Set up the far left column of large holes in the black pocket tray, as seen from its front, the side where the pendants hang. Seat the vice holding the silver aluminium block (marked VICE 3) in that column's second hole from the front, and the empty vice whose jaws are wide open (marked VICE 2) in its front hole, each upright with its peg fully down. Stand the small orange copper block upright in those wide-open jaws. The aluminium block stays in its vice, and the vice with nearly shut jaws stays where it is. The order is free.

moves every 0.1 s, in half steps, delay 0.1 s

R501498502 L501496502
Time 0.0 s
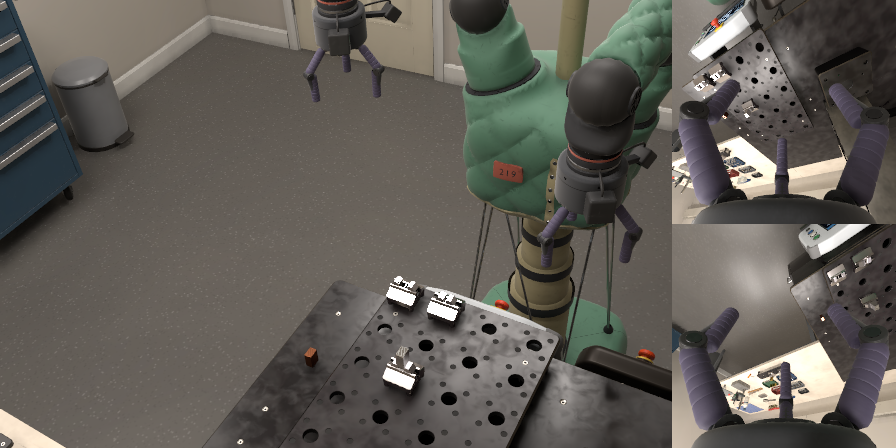C541 R488671526500600500585500448102e518600608 L564685436500600500585500448102e616619507

R503506497500496500500 L511496500
R509518488500490500495 L522494496
R516542473500482500500 L546494492
R525566457500480500494 L569490486
R529588445500480500500 L582490481
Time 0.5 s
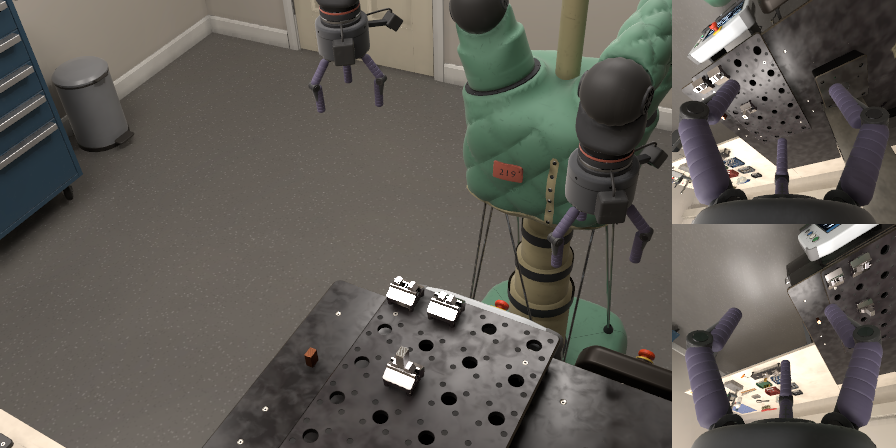C541 R489677522500600500589500455092e517602604 L570684435500600500585500448102e620618508

R533600437500480500493 L582490481
R534604435498480501500 L567490484
R533606433498480501494 L548492491
R533606433498480501500 L528492496
R533606433498480501500
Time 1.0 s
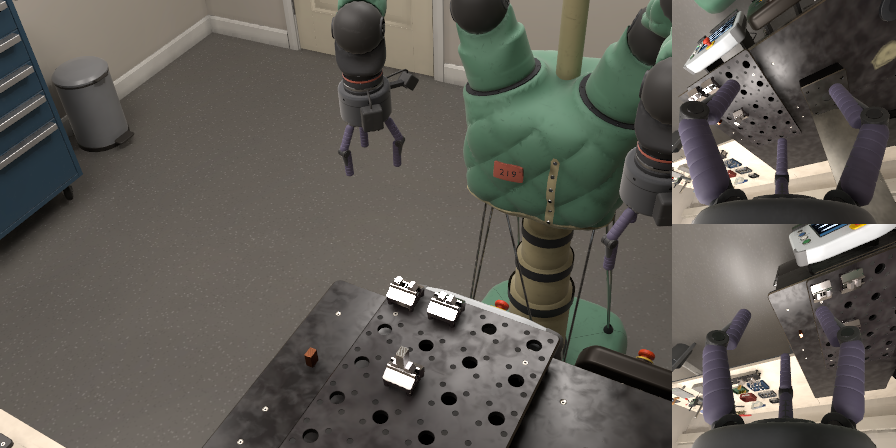C541 R496700507500600501595500469080e515609587 L584683431500600500585500448102e627617508

R534608435498480501500
R534608435498480501500
R533608437498480501500
R529608440498480501500
R524602449497480499500
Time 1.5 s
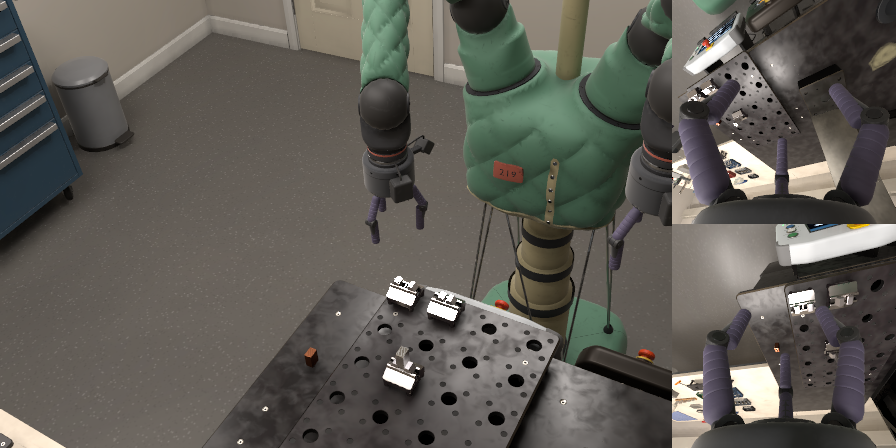C541 R504725493500600501599500484080e515622569 L584683431500600500585500448102e627617508

R519592459497480499500
R514574474498482501500
R508554487498486501500
R502530495498490501500 L501496504
R500512500
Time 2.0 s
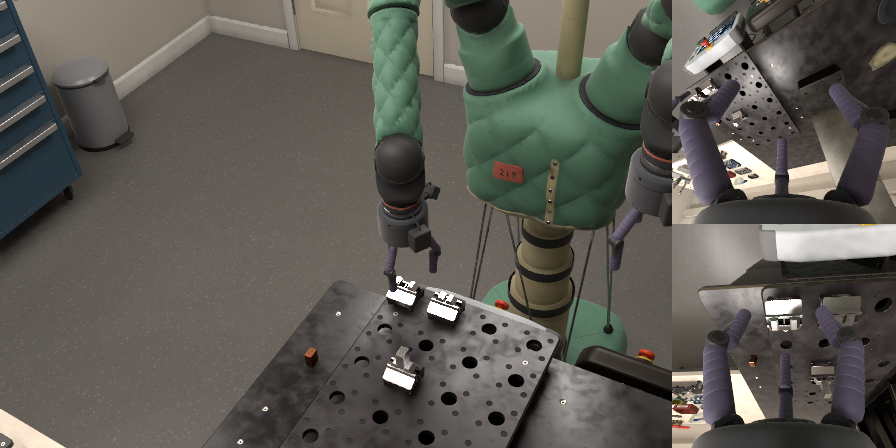C541 R507741486500600501600500497080e515632559 L584683431500600500585500448102e627617508

hold
R499498503
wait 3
L499496504
R499494504 L498494507
hold
R499494504
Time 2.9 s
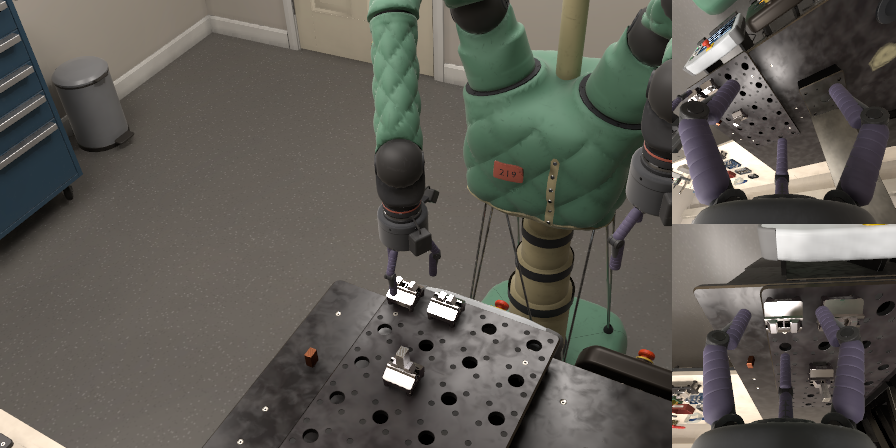C541 R507741486500600500600500498080e515632559 L584683431500600500585500448102e627616508

hold
L501496504
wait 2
R499510504
R499526504
R499544504
R499550503
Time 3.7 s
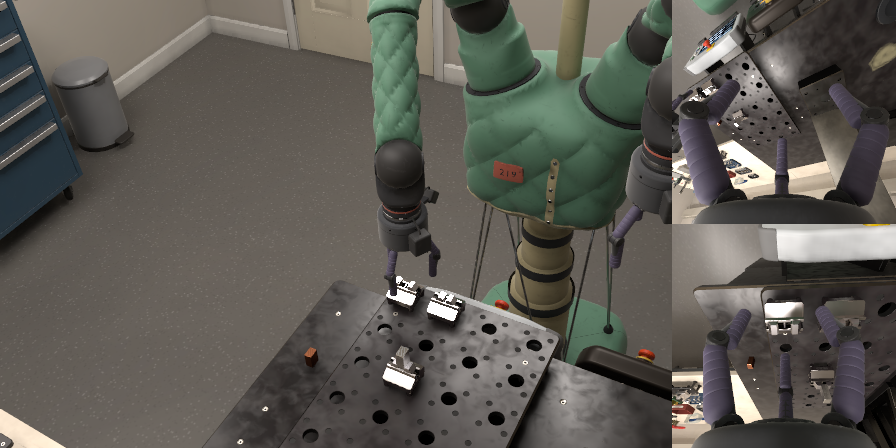C541 R506744486500600500600500498080e514634558 L585682431500600500585500448102e627616508

R501546502
R501536502
R499520503
L499496504
hold
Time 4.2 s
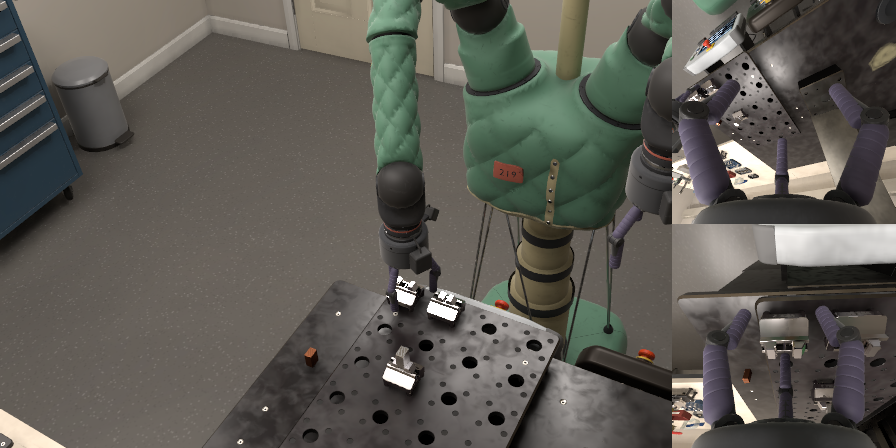C541 R506753486500600500600500498080e513638556 L585682431500600500585500448102e627616508

R501496504498500501460
R501496504500500500460
R501496502500500500460
hold
R499498503500500500460
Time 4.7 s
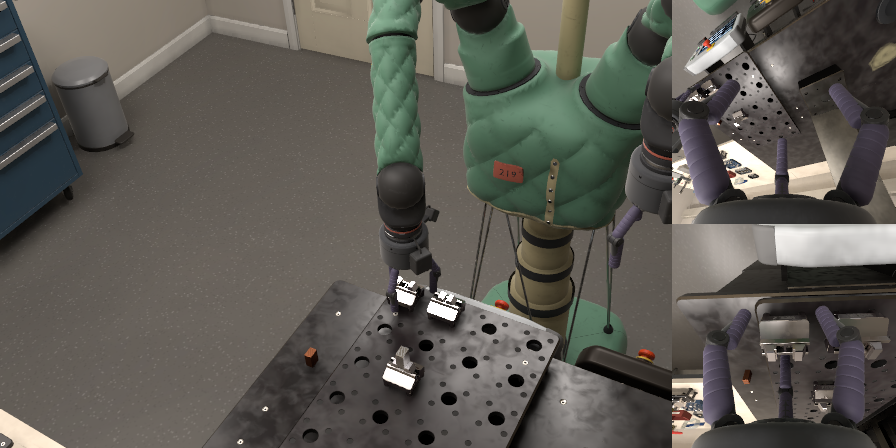C541 R506753486500600500600500498073e513638556 L585682431500600500585500448102e627616508

R499498504500500500460
R499498504500500500490
R499498504500500500490
R499498504500500500490
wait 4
R501486504
R501472504
R499450503
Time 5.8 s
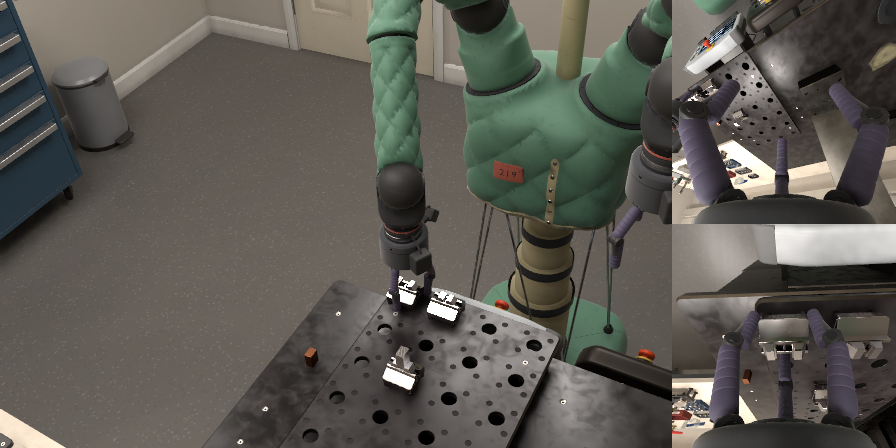C541 R506753486500600500600500497061e513638556 L584682431500600500585500448102e627616508

R500426500
R503404497
R509394497
R509420497
R506456500
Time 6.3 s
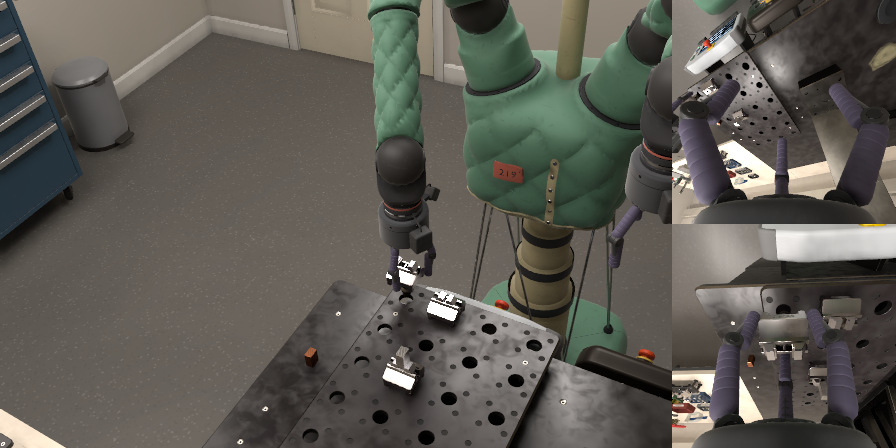C541 R507736486500600500600500498061e516628561 L584682431500600500585500448102e627616508

R503486501
hold
hold
R527468486
R557444469
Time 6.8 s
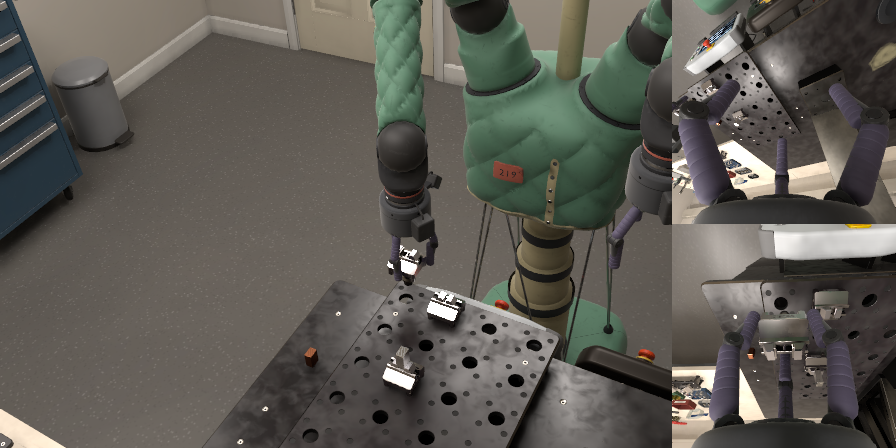C541 R508733485500600501600500498061e517628561 L584682431500600500585500448102e627616508

R586444450
R602466442
R607494438
R607510438
R605518438
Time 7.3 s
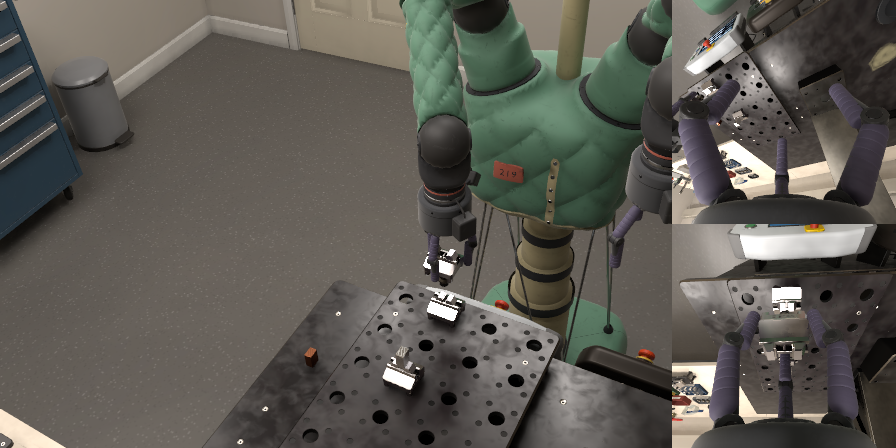C541 R527726473500600501600500498061e529630552 L585682431500600500585500448102e627616508

R606520440
R603524439
R598530443
R583536453
R565538464
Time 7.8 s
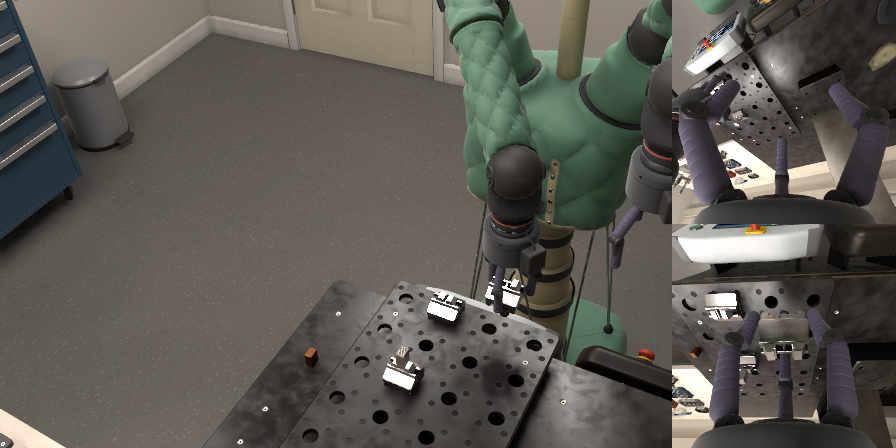C541 R550733460500600501600500498061e543642540 L585682431500600500585500448102e627616508

R541536477
R522530490
R506516498
hold
hold
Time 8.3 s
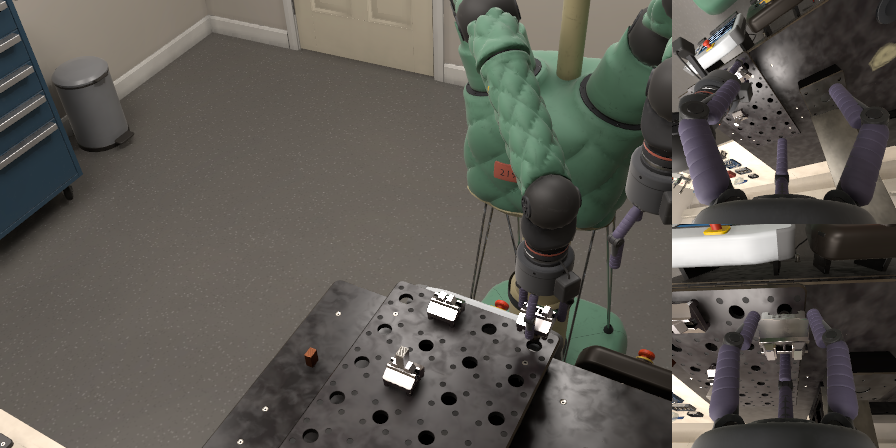C541 R558741455500600501600500498061e547648536 L585682431500600500585500448102e627616509

R499494504
hold
R499496504
R499502504
R499512504
R499526504
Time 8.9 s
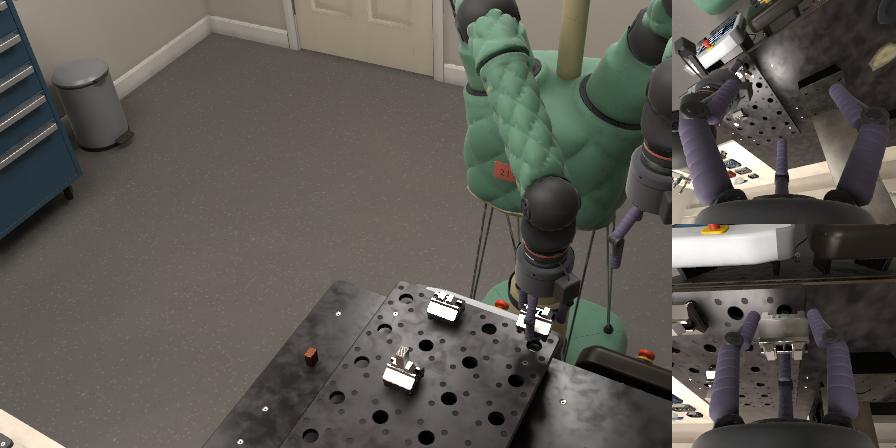C541 R558742455500600501600500498061e547649536 L585682431500600500585500448102e627616508

R499536503
R499540503
R499536503
R499528504
R499518504
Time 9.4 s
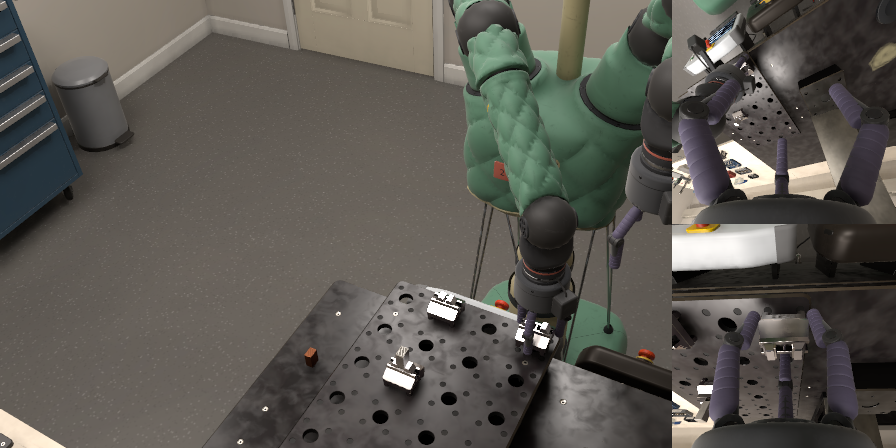C541 R558751455500600501600500498061e547654535 L585682431500600500585500448102e627616508

R499508504
hold
hold
hold
R499498504500500500519
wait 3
